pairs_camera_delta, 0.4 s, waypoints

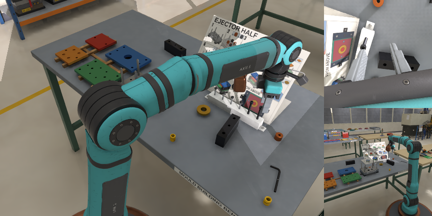R 359 -12 965, 2 74 67, -21 66 -72, 43. Base. Camera 793, 1 -72 -69

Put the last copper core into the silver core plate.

position x=+72 y=+71 z=+15 rotation rx=+1.1 ry=-10.4 rz=-7.9 | base forward=+0 left=+0 turn_left=+0.0
